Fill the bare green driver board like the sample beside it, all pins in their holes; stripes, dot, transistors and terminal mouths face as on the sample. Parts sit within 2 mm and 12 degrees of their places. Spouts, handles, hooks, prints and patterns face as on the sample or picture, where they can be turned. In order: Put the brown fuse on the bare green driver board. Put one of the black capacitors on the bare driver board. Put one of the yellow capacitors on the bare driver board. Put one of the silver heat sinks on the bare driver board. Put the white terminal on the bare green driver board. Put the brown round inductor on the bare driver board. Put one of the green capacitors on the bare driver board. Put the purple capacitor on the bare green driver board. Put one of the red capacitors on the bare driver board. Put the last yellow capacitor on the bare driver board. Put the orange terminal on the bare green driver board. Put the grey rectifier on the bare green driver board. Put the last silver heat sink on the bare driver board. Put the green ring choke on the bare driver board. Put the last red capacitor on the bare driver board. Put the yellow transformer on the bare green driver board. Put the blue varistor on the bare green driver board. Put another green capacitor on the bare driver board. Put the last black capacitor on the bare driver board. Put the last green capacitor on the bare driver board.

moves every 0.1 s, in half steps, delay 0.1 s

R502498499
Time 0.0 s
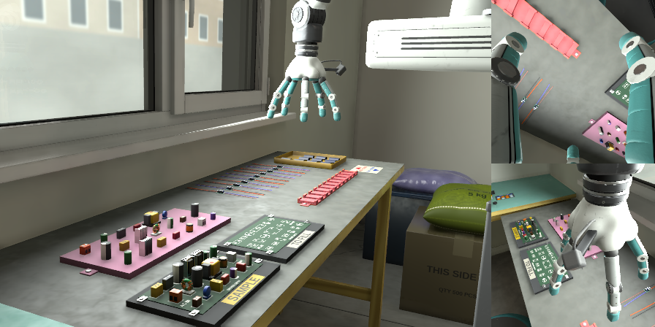C511 R539526580500600500433500426158t500410647i585472647m553573647r447573647l415472647e573380533

Ri502499499l498499499
Ri510497495l490497495
Ri519494489l481494489
Ri518494489l482494489
Ri516495489l484495489
Ri512496491l488496491
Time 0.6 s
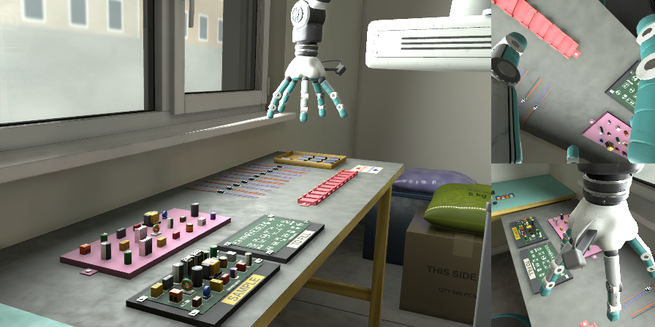C511 R539526580500600500433500426158t500410647i605466635m553573647r447573647l395466635e573380533

hold
hold
hold
R503504500
R503516500e500518500
R503532500e502536499
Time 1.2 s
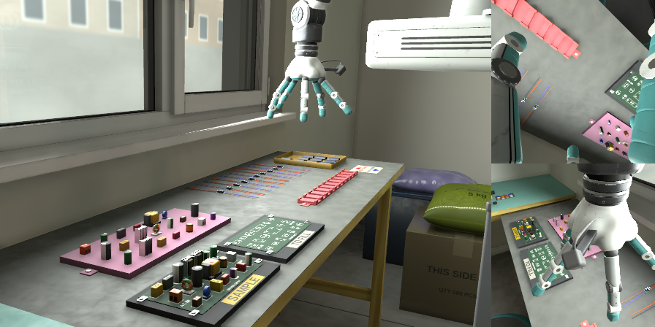C511 R539527580500600500433500426158t500410647i613463629m553573647r447573647l387463629e573381533

R503546498e500548500
R502552499e496550505
R502550499e496548505
R502544499e497544502
R502538499e500540500
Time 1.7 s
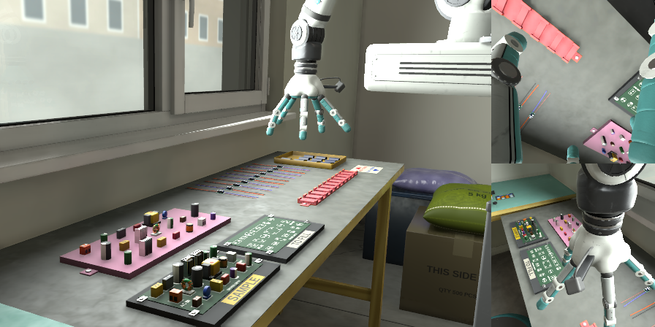C511 R539540580500600500433500426158t500410647i613463629m553573647r447573647l387463629e572394534

R503536500e502540499
R503530500e504538495
R502516499e505524494
hold
hold
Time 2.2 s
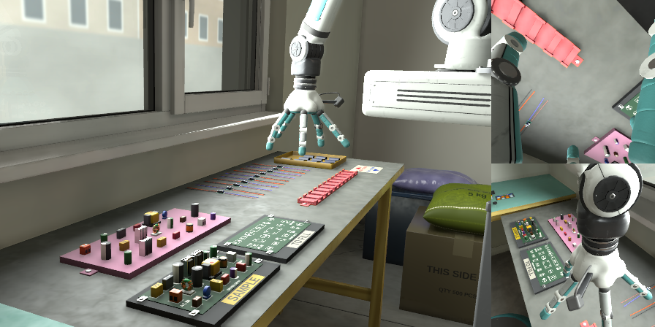C511 R539547580500600500433500426158t500410647i613463629m553573647r447573647l387463629e573401533

R503500500
hold
Rt500501500
R500500497t500504500m498497500r502497500
R498500497500502500500t500507500m496494500r504494500
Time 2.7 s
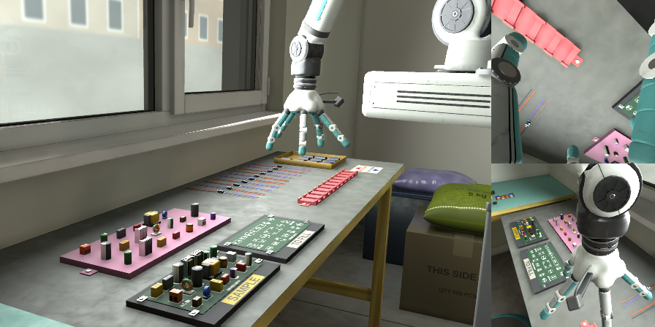C511 R539547580500600500433500426158t500412647i613463629m552572647r448572647l387463629e573401533

R490498490500506500500t500510500m494492500r506492500
R479498483500510500500t500510500m494491500r506491500
R467498473500518500500t500508500m494491500r506491500
R455500464500524500500t500506500m494491500r506491500
R443500455501528502500t500505500m493491500r507491500
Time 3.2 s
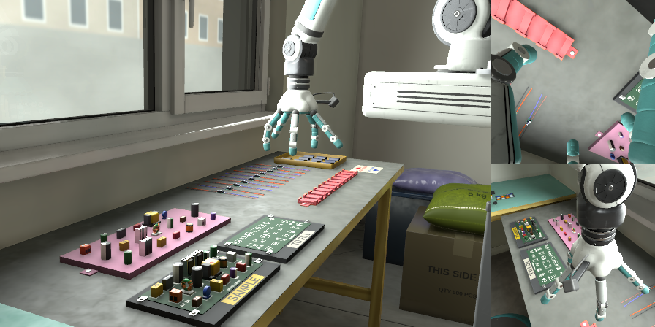C511 R531547574501600500424500435130t500426647i613463629m543558647r457558647l387463629e569401530

R437502450501532502500t500506500m493491500r507491500
R434504450498534501500t500507500m493491500r507491500
R433506448498534501500t500508500m494491500r506491500
R431508449498534501500t500508500m494491500r506491500
R434510447500534500500t500508500m493491500r507491500
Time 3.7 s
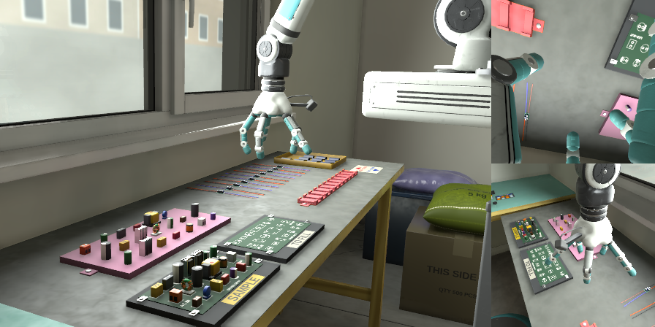C511 R513549561500600500408500461101t500437647i613463629m533545647r467545647l387463629e560403524

R434512450500534500500t500508500m493491500r507491500
R434514450500534503500t500508500m493491500r507491500
R434516450500534503500t500509500m493490500r507490500
R434516450498534501500t500510500m493490500r507490500
R433518448498534501500t500511500m493490500r507490500
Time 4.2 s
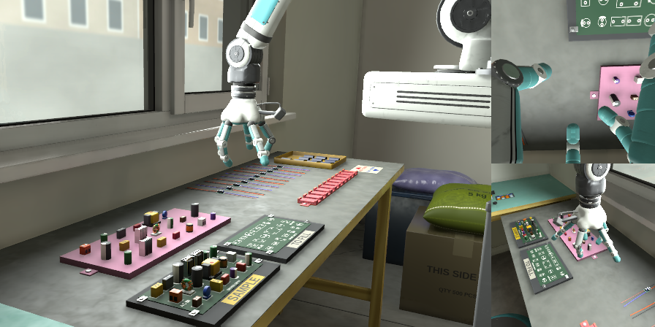C511 R495553547500600500400500492069t500450647i613463629m523531647r477531647l387463629e549409519

R433518448498534501500t500511499m493490499r507490499
R436518448500534500500t500511499m493490499r507490499
R434516450501534502500t500511500m493490500r507490500
R434516450500534503500t500511500m494492500r506492500
R438516452498532501500t500511500m497496500r503496500
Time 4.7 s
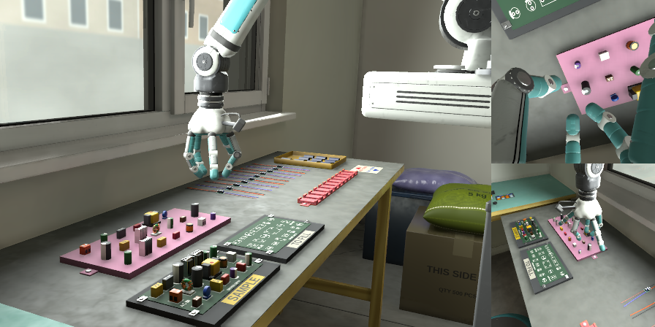C511 R476558533500600500403500524034t500467647i613463629m513517647r487517647l387463629e538417512

R447514457498528501500t500511500m497497499r503497499
R456512465501524502500t500511500
R469510476501518502500t500501499m498497499r502497499
R481508485498510501500t500499500m500499500r500499500
R492504493498504501500t500503500
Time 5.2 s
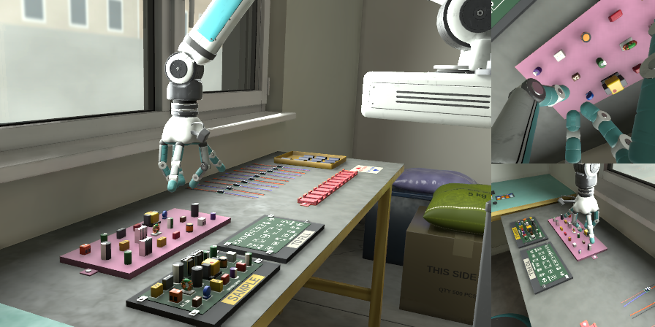C511 R465562525500600500409500542022t500477646i613463629m510514646r490514646l387463629e532424508

R499502498t500504499m499499499r501499499
R502500499t500508496i497501502m496495497r504495497l503501502
Rt500501500i500500499m500501500r500501500l500500499
Rt500500501i500500499m500500501r500500501l500500499
Rt500503499i498501502m498498499r502498499l502501502
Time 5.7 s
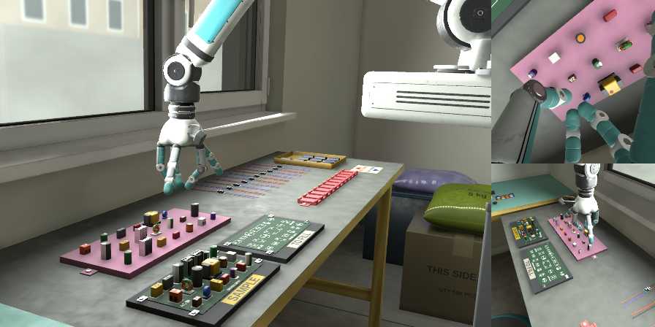C511 R465563524500600500409500542016t500482645i611464630m509513646r491513646l389464630e532425508

Rt500510495m495493496r505493496
Rt500499501i501500500m502502501r498502501l499500500
Rt500496503i503499498l497499498
R504496502
hold
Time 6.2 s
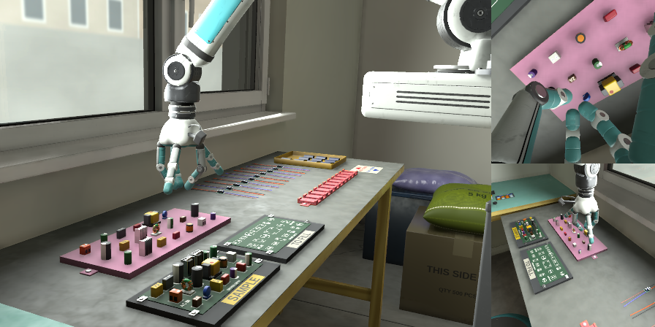C511 R465563525500600500409500542017t500483646i613463629m510513646r490513646l387463629e532425508

R504496499
hold
hold
R503516500
R503534500500502500500
